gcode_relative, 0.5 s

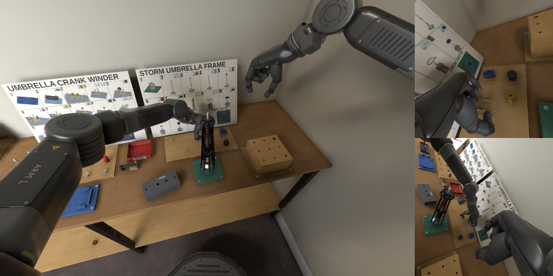R 549 -142 318, 0 0 -100, 51 86 0, 20, tips 15 22 124, 15 71 126, 7 44 74, -10 40 66, -21 39 59. L 633 19 32, -11 -15 -98, -76 65 -1, 31, tips 16 -15 107, 16 -79 107, 6 -44 74, -9 -40 66, -21 -38 59. Base. Head 1 44. Camera 111 1 594, 67 1 -74, 2 -100 0

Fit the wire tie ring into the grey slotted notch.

T2 G91 G1 X-2.2 Y-2.7 Z-22.1 A-1.4 B-0.6 C0.0 S30.9
